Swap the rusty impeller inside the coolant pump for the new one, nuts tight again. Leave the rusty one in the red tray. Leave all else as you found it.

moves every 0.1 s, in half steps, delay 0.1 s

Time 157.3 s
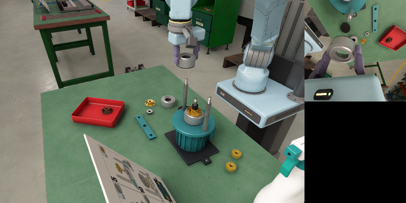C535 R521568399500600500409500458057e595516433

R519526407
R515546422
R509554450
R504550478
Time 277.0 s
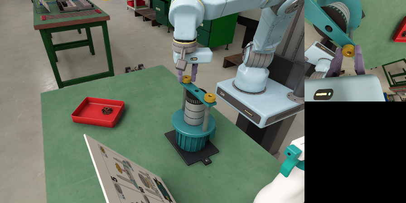C535 R523578390499600500400499498028e599524421

hold
hold
hold
R500500504501524498500
R501498509501546498500
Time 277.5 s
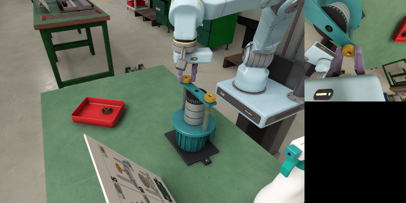C535 R523578390499600500400499498027e599524421

R502498507500556500500
R502498507500556500500e511514478
R501498503500536500500
hold
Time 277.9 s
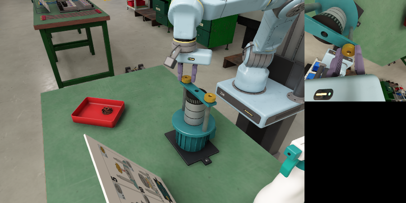C535 R523578392500600500406500533028e601526417

R500498500500504500500
hold
R500498500500502500510
R500498500500502500507
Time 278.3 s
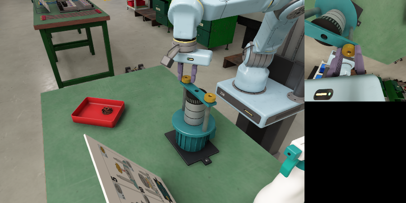C535 R523578392500600500408500538028e601527417

hold
hold
hold
hold
R497486501
